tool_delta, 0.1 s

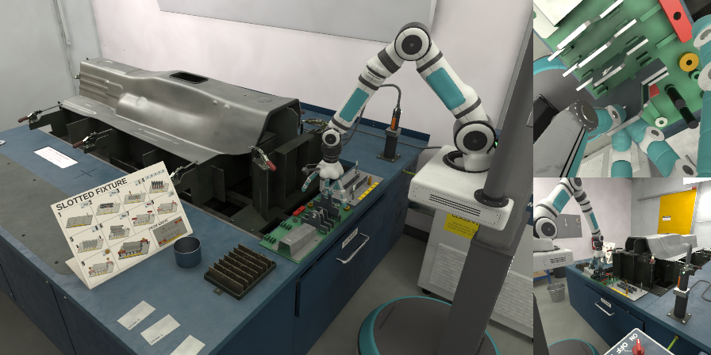R 238 861 1361, 0 100 1, 61 0 79, 2, tips 0 -8 146, 90 -29 145, 6 7 147, -6 7 146, -91 -30 144. Base. Camera 996, 0 50 87, 100 0 0

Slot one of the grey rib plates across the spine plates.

R501513457500500500498t500515490i499500501m490486489r510488490l502501501 B500500500
